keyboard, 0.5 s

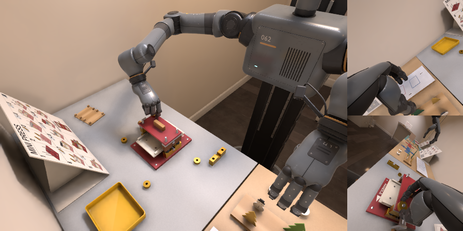R -100 552 611, -1 100 0, 55 0 -83, 7, tips 14 29 123, 25 62 124, 6 44 65, -13 41 58. L 225 410 218, -1 100 0, 71 0 71, 58, tips 17 -10 124, 27 -84 125, 6 -84 124, -16 -85 121. Base. Camera 666, -2 68 73, 100 3 0

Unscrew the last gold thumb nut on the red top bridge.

R> d2 s2 q24 x7 thumb 0 0 -1 middle 0 1 -1
